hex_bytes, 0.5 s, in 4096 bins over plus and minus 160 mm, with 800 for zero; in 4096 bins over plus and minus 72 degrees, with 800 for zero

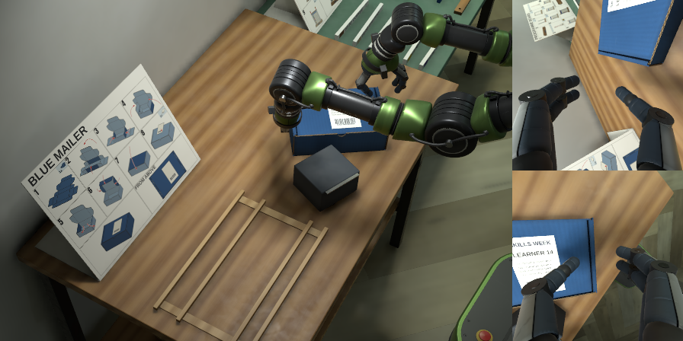R 319 1313 1385, 20 96 17, 97 -22 13, 53, tips 0 -35 146, 12 34 146, -12 35 147. L 58 1255 1277, -6 60 79, 5 80 -60, 52, tips 0 35 146, 12 -34 146, -12 -34 147. Base. Camera 1444, 0 76 65, 100 0 0

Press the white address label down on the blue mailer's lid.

8035B784B80E80380593C80080080080080080080080080080080080080080080095D800800800800800800800800800800800800
